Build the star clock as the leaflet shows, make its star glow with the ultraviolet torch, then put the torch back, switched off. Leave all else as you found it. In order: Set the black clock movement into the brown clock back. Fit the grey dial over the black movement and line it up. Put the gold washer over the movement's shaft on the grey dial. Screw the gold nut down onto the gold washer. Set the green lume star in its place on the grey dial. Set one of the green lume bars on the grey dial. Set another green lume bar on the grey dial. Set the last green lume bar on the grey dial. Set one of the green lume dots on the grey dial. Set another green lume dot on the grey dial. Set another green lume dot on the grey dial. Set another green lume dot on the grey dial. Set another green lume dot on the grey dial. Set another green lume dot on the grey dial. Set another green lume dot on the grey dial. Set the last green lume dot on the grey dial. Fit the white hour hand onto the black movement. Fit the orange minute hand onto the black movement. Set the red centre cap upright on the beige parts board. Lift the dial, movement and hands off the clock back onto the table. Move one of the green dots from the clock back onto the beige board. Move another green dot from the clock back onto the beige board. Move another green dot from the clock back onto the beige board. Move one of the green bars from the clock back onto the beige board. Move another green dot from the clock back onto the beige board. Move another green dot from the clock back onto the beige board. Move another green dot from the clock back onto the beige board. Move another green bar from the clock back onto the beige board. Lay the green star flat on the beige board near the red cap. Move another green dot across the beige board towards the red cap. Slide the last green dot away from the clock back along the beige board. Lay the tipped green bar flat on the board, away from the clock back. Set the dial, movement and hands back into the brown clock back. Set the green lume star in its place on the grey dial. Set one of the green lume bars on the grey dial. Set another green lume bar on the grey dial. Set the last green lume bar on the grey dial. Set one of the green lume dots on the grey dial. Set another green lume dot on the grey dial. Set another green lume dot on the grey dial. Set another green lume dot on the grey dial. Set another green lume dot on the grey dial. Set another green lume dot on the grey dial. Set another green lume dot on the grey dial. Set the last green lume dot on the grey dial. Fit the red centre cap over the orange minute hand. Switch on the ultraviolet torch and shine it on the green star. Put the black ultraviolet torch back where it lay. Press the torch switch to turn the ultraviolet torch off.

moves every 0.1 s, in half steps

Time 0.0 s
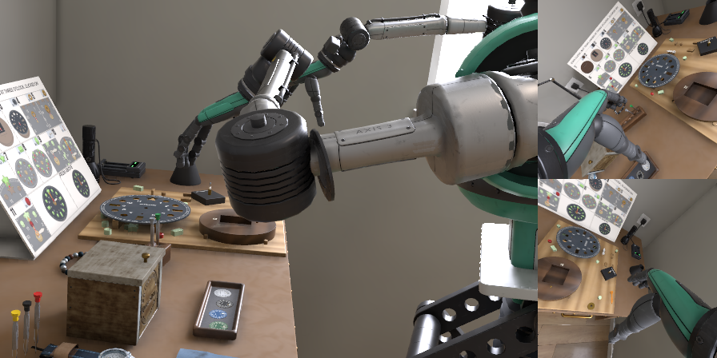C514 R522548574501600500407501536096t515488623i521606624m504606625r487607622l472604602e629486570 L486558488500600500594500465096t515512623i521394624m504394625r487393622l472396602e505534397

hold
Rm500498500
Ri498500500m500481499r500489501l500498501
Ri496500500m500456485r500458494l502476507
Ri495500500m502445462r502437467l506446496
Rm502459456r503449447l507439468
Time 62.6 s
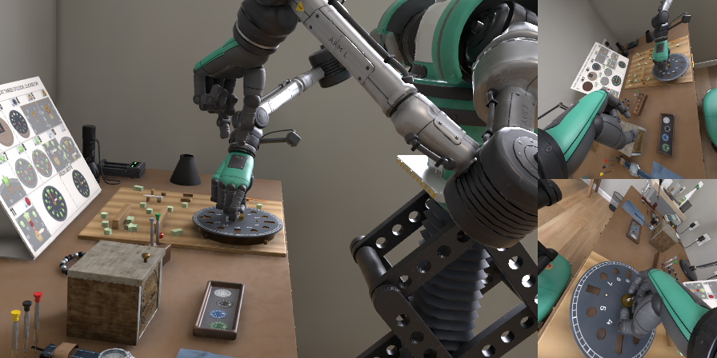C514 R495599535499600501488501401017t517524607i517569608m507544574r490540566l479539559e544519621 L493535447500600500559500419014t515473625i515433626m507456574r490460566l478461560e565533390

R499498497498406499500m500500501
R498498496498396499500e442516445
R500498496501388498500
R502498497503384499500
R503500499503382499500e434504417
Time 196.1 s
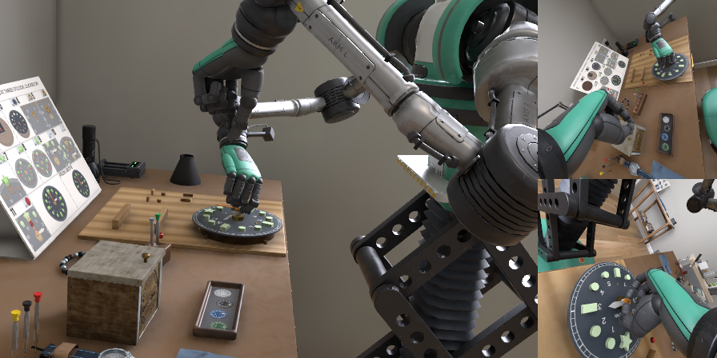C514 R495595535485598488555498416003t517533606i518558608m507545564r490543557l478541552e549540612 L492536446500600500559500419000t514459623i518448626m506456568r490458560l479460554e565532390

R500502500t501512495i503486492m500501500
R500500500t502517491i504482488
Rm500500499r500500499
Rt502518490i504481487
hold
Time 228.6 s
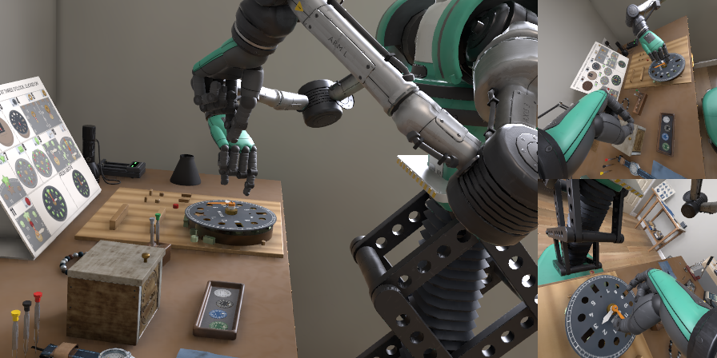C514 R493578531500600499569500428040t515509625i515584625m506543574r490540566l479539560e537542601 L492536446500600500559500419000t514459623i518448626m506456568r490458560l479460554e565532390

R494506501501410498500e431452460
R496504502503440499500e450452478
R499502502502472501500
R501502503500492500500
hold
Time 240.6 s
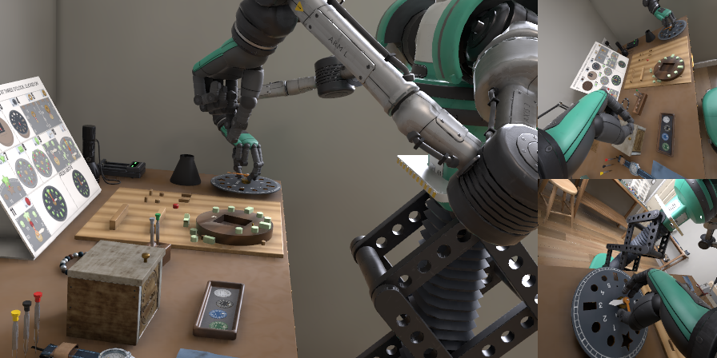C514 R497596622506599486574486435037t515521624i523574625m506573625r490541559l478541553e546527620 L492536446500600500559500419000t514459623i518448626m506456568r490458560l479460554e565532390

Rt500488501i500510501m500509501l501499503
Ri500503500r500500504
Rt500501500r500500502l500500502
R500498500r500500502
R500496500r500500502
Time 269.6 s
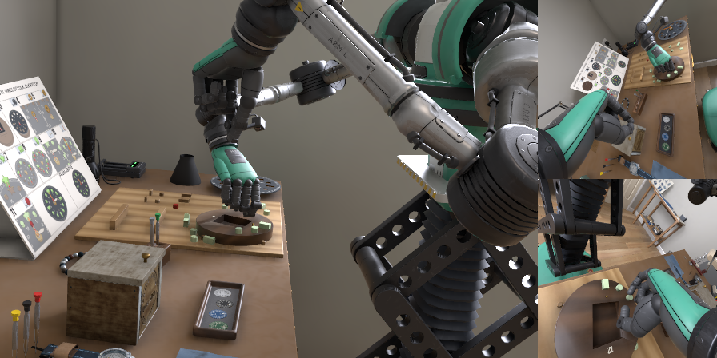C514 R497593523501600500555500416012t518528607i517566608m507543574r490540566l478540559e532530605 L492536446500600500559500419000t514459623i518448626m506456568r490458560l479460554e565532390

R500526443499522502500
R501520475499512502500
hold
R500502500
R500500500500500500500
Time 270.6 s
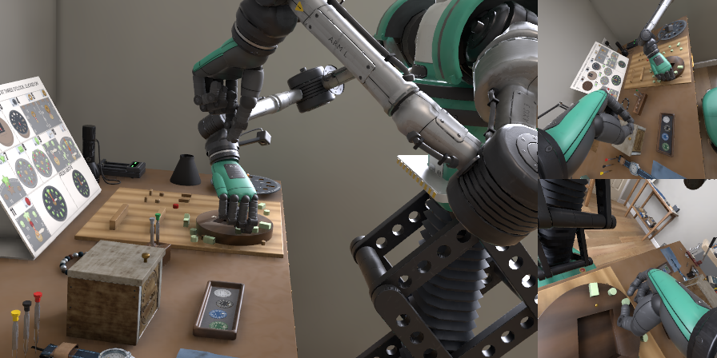C514 R497599517500600500548500413007t518531607i518563608m507543574r490540566l478540559e531534601 L492536446500600500559500419000t514459623i518448626m506456568r490458560l479460554e565532390

R499508502i501495500
R499502502i500495500
Rt500501500i500495500
R500500500t500498499i500499499
Rt500502498i500497497m500500499r500500499
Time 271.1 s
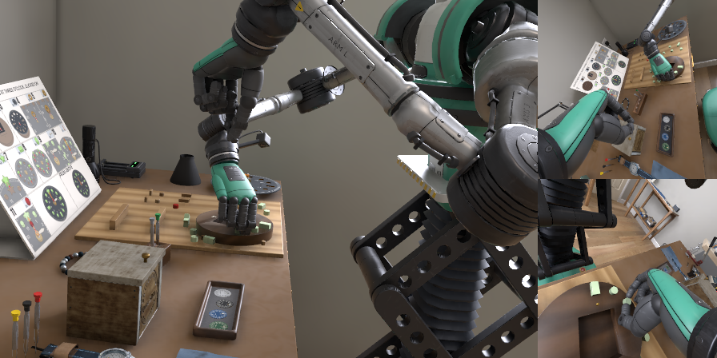C514 R497600518500600500548500412004t518532606i518558608m507543574r490540566l478540559e531534601 L492536446500600500559500419000t514459623i518448626m506456568r490458560l479460554e565532390

R500496500t500506497i501494496m500500497r500500497l501500498
R496490500t501509496i502492496
R474478500t501507497m500500497r500500497l501501497
R446472500t501508497i502491496m500500497r500500497
R416482500i501490495m500500497l501500498
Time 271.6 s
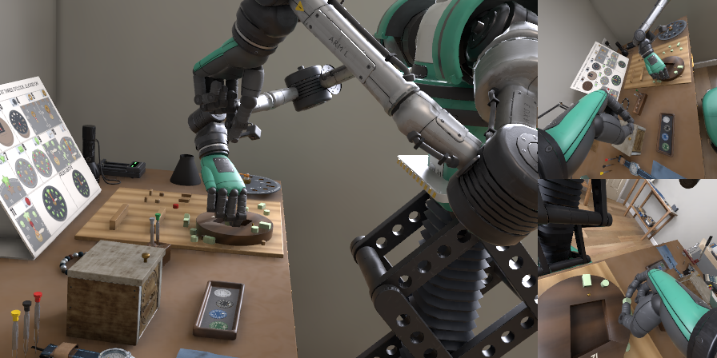C514 R489595518500600500548500413002t518534606i519558608m507544569r490540562l479540556e529533599 L492536446500600500559500419000t514459623i518448626m506456568r490458560l479460554e565532390

R397500500t501508496m500500497r500500497l500500498
R390520500m500500497l500500498e454492418
R397532500e458490408
R427536500m500500497r500501497l500501498
R458536500
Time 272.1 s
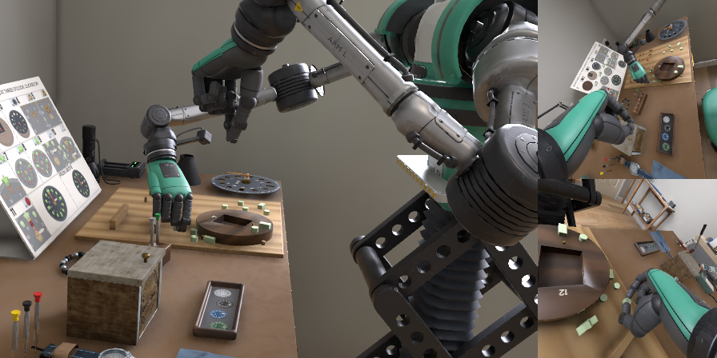C514 R465602518501600500548499412002t518534606i518558608m507544565r490540558l478541553e519532578 L492536446500600500559500419000t514459623i518448626m506456568r490458560l479460554e565532390

R483526501
R494514501m500501498r500501499l500501498
R500508500t500507497i502492496
R501506498t500504498i501494497r500501499
Rt500503499i501495498r499502499
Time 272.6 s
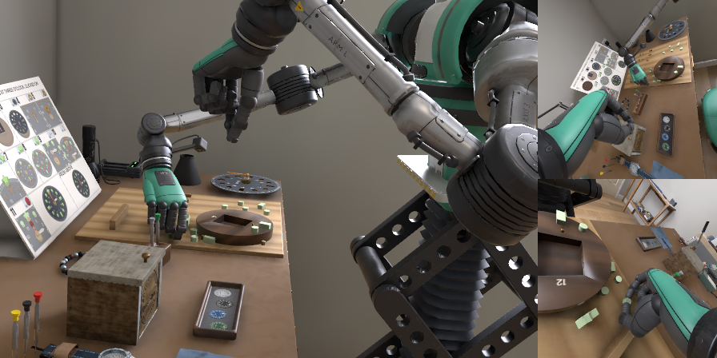C514 R464605518500600500548500412002t518534606i519558608m507545563r490542556l478542551e518533574 L492536446500600500559500419000t514459623i518448626m506456568r490458560l479460554e565532390

R500502500
Rt500504498i501495497
hold
Rt500503499i501495498
R500500500t500501500i500498500
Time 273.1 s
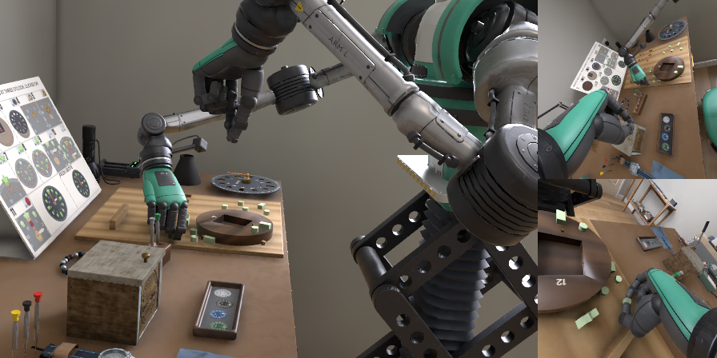C514 R464605518500600500548500412003t518534606i519558608m507545563r490543556l478542551e518533574 L492536446500600500559500419000t514459623i518448626m506456568r490458560l479460554e565532390

R500498500t500499500i500501500
Rt500498500
Rt500498500i500502499
R500498500t500497501i500503500
R500494500t500495500i499507500m500500502r500499501l500499501
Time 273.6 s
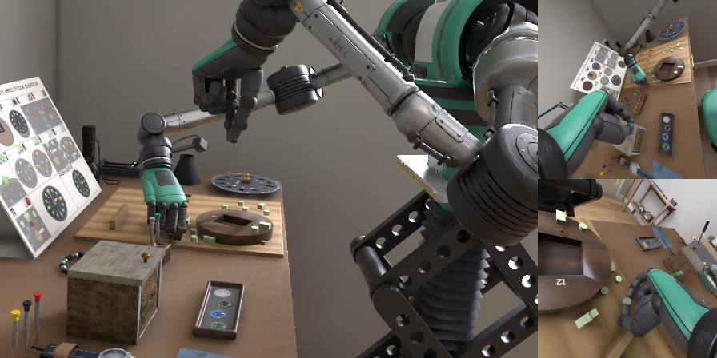C514 R464605517500600500548500412007t518530607i518561608m507545563r490543556l478542551e518533574 L492536446500600500559500419000t514459623i518448626m506456568r490458560l479460554e565532390

R502486501m500499506r500499502l501497503
R504476500t499498500r500498506l501497506
R520464503500498500500m500500506r500499504l501499504
R542456505500496500500m500500506r501497504l500500502
R570460508500492500500r500499505l500500502
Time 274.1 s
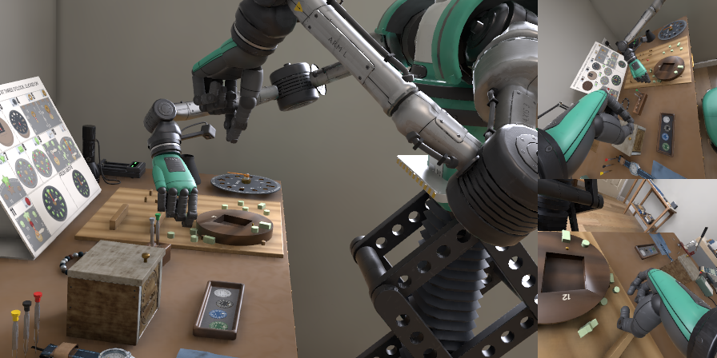C514 R470597518499600500550501413013t517527607i517566608m507544572r490540562l478539556e519532582 L492536446500600500559500419000t514459623i518448626m506456568r490458560l479460554e565532390

R591470509500490500500e532496578
R600480510498488499500e535496573
R603490508499488497500m499500501l501500502e536500564
R605502509499488497500e537506554
R598508509499488497500m500500501e535506545
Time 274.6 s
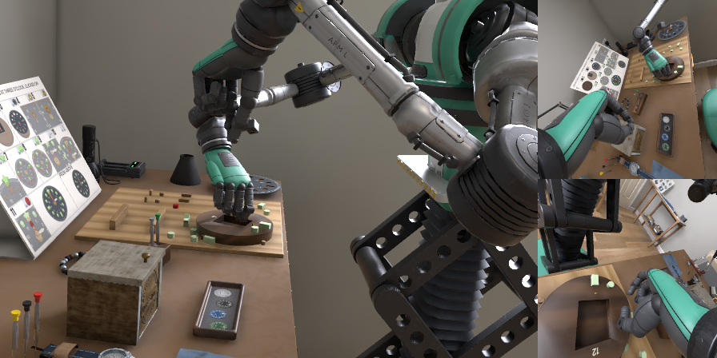C514 R496594520499600500559501419013t517527607i517566608m506544574r490540566l479539559e528531600 L492536446500600500559500419000t514459623i518448626m506456568r490458560l479460554e565532390

R575516509499490497500l500500501
R549522504499492497500
R521514501
hold
R500500500
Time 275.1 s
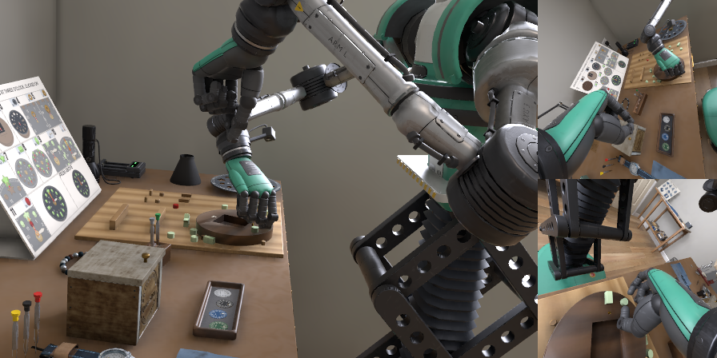C514 R504597521500600500563500422013t517527607i517566608m506544574r490540566l478539559e533533604 L492536446500600500559500419000t514459623i518448626m506456568r490458560l479460554e565532390

hold
R500500500t500503500i500497500
R501508498t500505500i500495500
R501516498i501495500
R503514499i501494500
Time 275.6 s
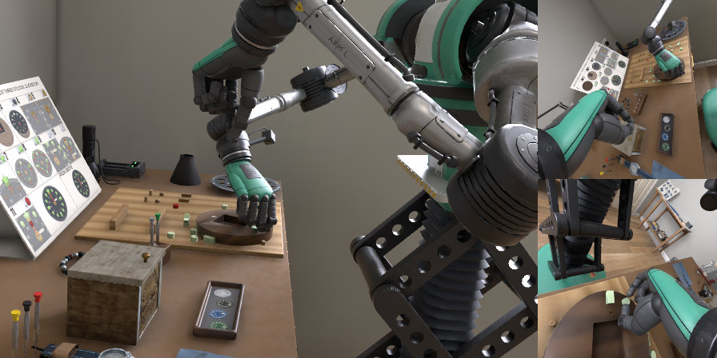C514 R504599521500600500563500422006t517532607i518562608m507544574r490540566l478539559e533534604 L492536446500600500559500419000t514459623i518448626m506456568r490458560l479460554e565532390

R500508500i501494500
R500504500t500502500i500494500
Rt501499499i500499499
Rt501502498i501497498m500500499r500500499l501500499
Rt501506496i501494496m500500497r500500497l501500497
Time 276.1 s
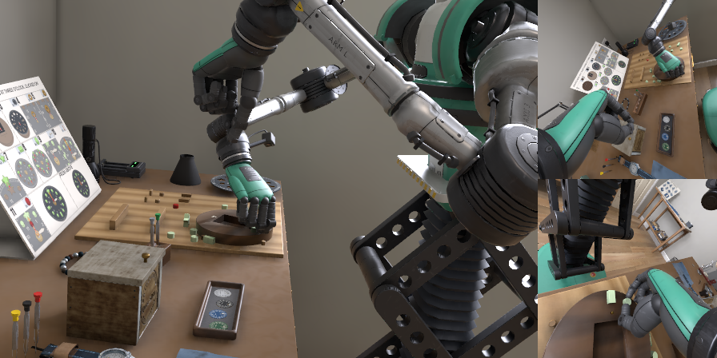C514 R504600521500600500563500422003t518532606i519557608m507544574r490540565l479539559e533534604 L492536446500600500559500419000t514459623i518448626m506456568r490458560l479460554e565532390

R500496500t501509496i502492496
R496488502500502500500m500500497r500500497l501500497
R476474520500510500500t501509496i502490495m500500497r500500497l501500498
R451464541500522500500m500500497l501500498
R423470563500536500500m500500497r500500497l500500498
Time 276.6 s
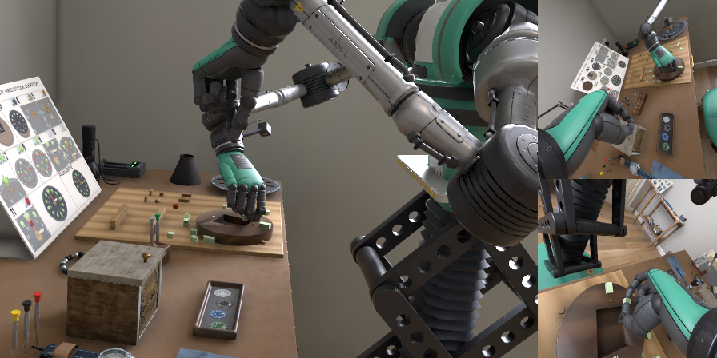C514 R498594526500600500554500416002t518534606i520558608m507544569r490540561l479539555e534532606 L492536446500600500559500419000t514459623i518448626m506456568r490458560l479460554e565532390

R408488577500548500500
R401504584500554500500m500500497r500501497l500500498e511482523
R398514585500556500500
R400524582500556500500i501489494m500500497r500501498l500501498
R409536575500554500500
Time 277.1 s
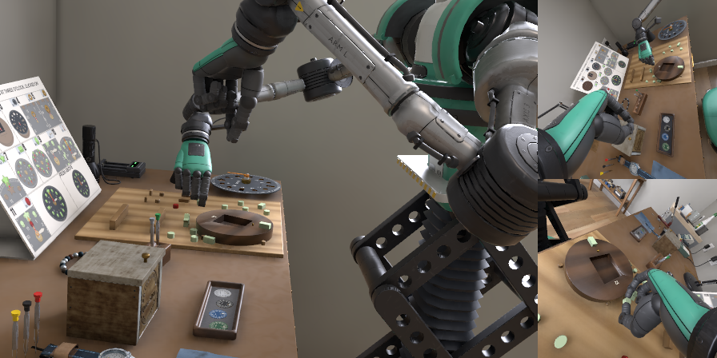C514 R472597548501600499508499400002t518534606i520557609m507544565r490541557l479540552e536529611 L492536446500600500559500419000t514459623i518448626m506456568r490458560l479460554e565532390

R433542555502542501500m500501498r500501499l500501499
R458540533501530503500
R483528513501516503500
R496516502m500501499r499501499l500501499
R500508500
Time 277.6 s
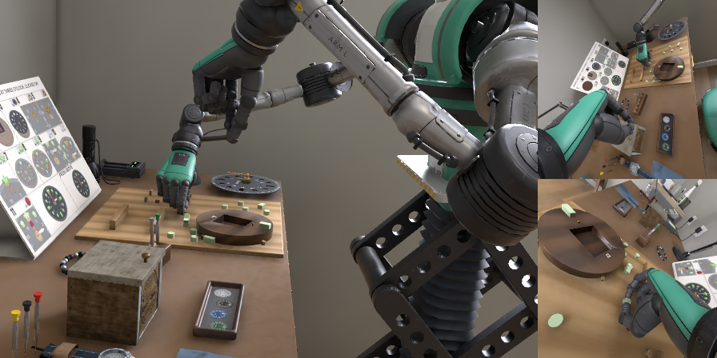C514 R464605554500600500489500401003t518534606i520557609m507545563r490542556l478541551e536531609 L492536446500600500559500419000t514459623i518448626m506456568r490458560l479460554e565532390

R500506500
hold
hold
Rt500504498i500494497
R500500500t499500500i500499500
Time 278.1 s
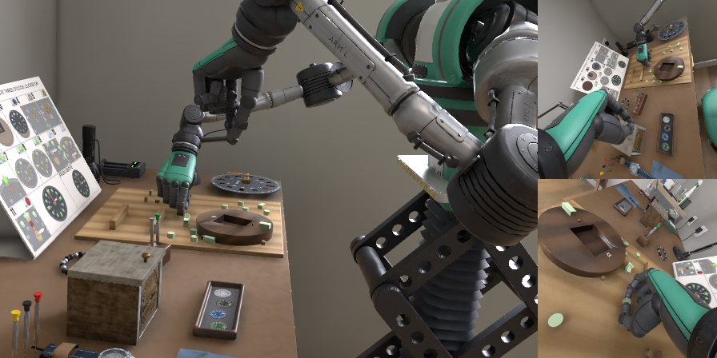C514 R464605554500600500489500401003t518534606i520557609m507546563r490542556l478542551e536532609 L492536446500600500559500419000t514459623i518448626m506456568r490458560l479460554e565532390

Rt500499500i500501500
Rt500498500i500502500
R500496500t500497501i500502500
R500492500t500496501i500503500
R500486500t500495500i499506499m500499504r500500503l500499503
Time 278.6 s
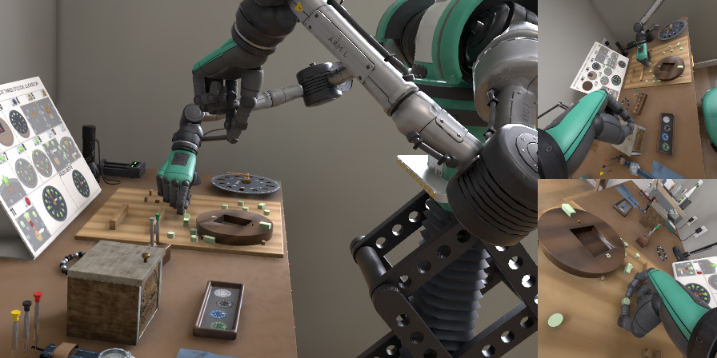C514 R464604554500600500489500401009t518529607i520561609m507545563r490542556l478541551e536531609 L492536446500600500559500419000t514459623i518448626m506456568r490458560l479460554e565532390

R506478499t500498499m500498507r500499504
R526462485500504500500t500500499i498503499m500498507r500498508l501498506
R550450472500508500500m500499507l501499503
R579454455500512500500e541468549
R600466444500514500500m500500503r500500502l500500502e544468546
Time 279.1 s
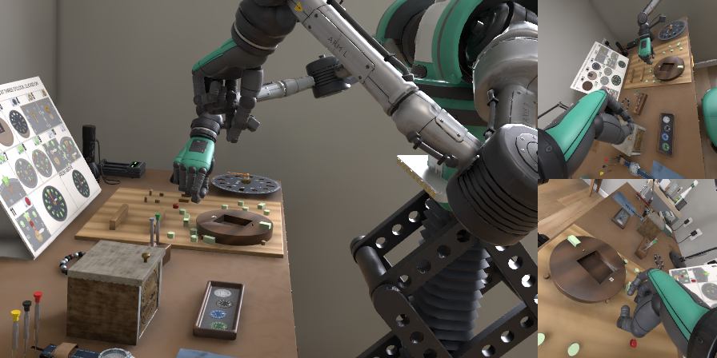C514 R476594547499600501483500401010t518528606i518565608m507543573r490540564l478540556e542527617 L492536446500600500559500419000t514459623i518448626m506456568r490458560l479460554e565532390

R612480437498516499500r500500502
R615492435499516497500
R614502434499516497500l501500502
R606510439498516499500
R583520453498512499500
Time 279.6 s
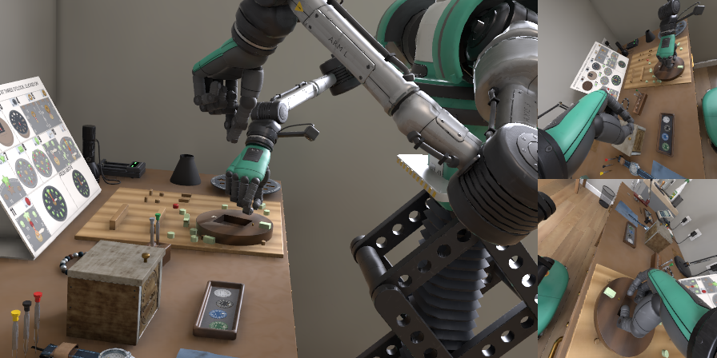C514 R505594531500600500469500405010t518528606i518565608m507543574r490540566l479539559e552524624 L492536446500600500559500419000t514459623i518448626m506456568r490458560l479460554e565532390

R554522470498508499500m500500501
R523516486
R507506497500502500500
R500502500
hold
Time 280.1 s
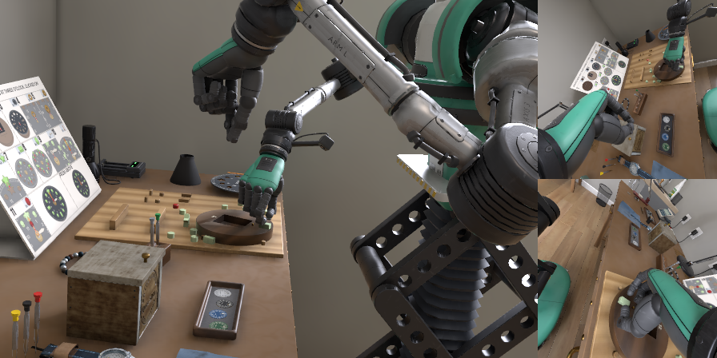C514 R509597529500600500466500406010t518528606i518565608m507543574r490540566l479539559e553526624 L492536446500600500559500419000t514459623i518448626m506456568r490458560l479460554e565532390

Rt500503500i500497500
R500506500t499505500i500495500
R500514500
R500514500t500503500i501495500
Ri500495500
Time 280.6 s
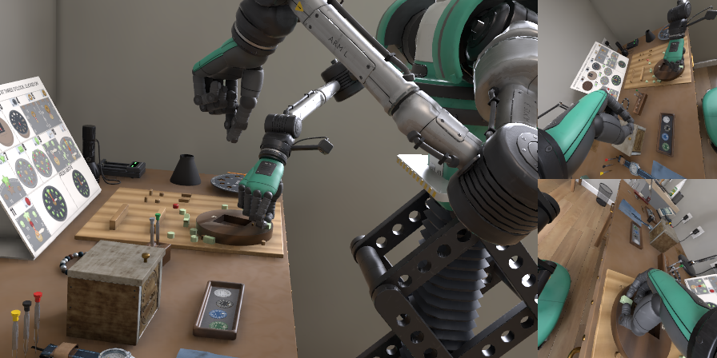C514 R509599529500600500466500406003t517533606i518559608m507543574r490540566l479539559e553527623 L492536446500600500559500419000t514459623i518448626m506456568r490458560l479460554e565532390

R501502498t500502500i500495500
Rt500499500i500499500
R502502501t501502498i501497498m500500499r500500499l500500499
Rt501506497i501494496m500500497r500500497l500500497
R502496501t501508496i502492495
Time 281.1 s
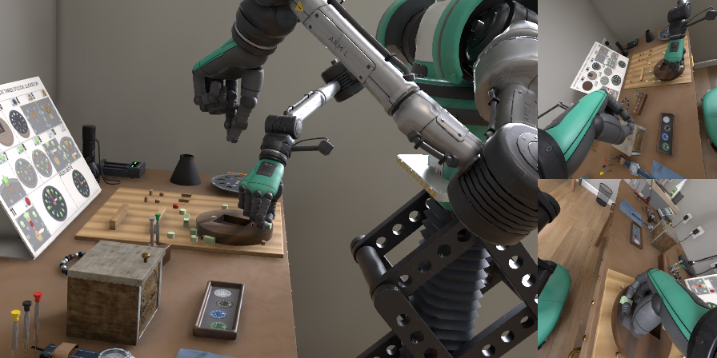C514 R509599529500600500466500406001t518534606i518557608m507543573r490540564l479539557e553527623 L492536446500600500559500419000t514459623i518448626m506456568r490458560l479460554e565532390

R498490503m500500497r500500497
R488474523t501509496i502491495m500500497r500500497l501501498
R477462549m500500497l501501498
R462468577i501490495m500500497r500500497l501501498
R453484595m500500497r500501497l500500498
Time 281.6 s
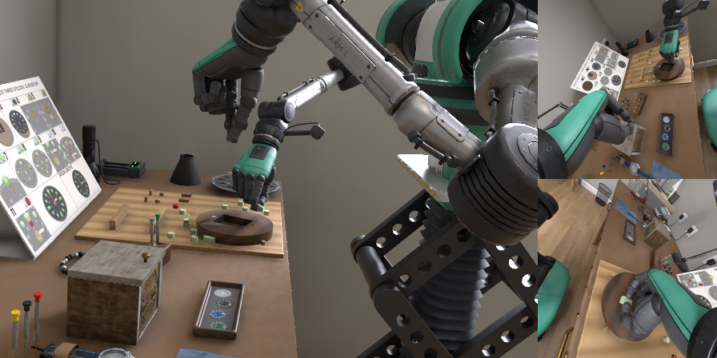C514 R504593541500600500466500406001t518534606i520557608m507543568r490540560l479540554e556520627 L492536446500600500559500419000t514459623i518448626m506456568r490458560l479460554e565532390

R448496604
R448504607m500500497r500501497l500500498
R449512605
R449518605
R451528602m500501498r500501499l500501499
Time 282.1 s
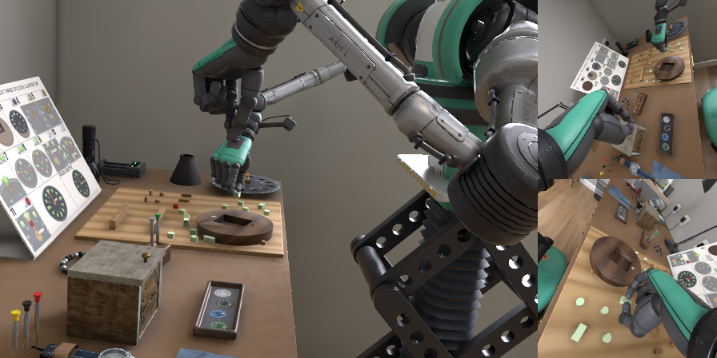C514 R490595568500600500466500406001t518534606i519557608m507543565r490541557l478541552e561515631 L492536446500600500559500419000t514459623i518448626m506456568r490458560l479460554e565532390

R454536594
R466540566
R480536540m500501499r500501499e485512493
R492526516
R497514505
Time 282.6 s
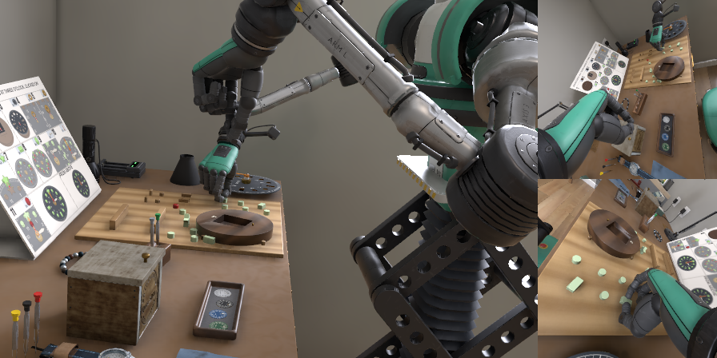C514 R484604581500600500466500406002t518534606i519557608m507545563r490542556l478541551e559518629 L492536446500600500559500419000t514459623i518448626m506456568r490458560l479460554e565532390

R500506500
R502504501
hold
hold
Rt500505498i500495497
